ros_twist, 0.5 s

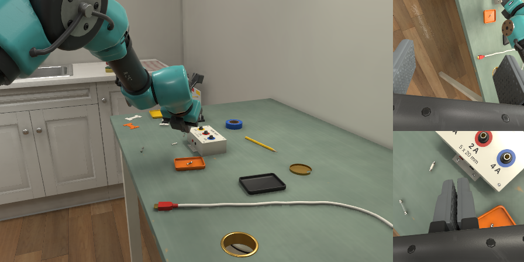R 811 23 93, 57 36 -74, 44 -89 -10, 4. L 407 198 348, 67 -4 -74, 47 -75 47, 94. Camera 203 -594 394, 68 65 -35, 69 -73 -1

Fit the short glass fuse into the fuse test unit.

right_twist: {linear: {x: 0.049, y: -0.030, z: 0.020}, angular: {x: 0.30, y: -0.56, z: 0.25}}
right_gripper: {position: 0.000}
left_twist: {linear: {x: 0.000, y: 0.000, z: 0.000}, angular: {x: 0.00, y: 0.00, z: 0.00}}
left_gripper: {position: 0.094}
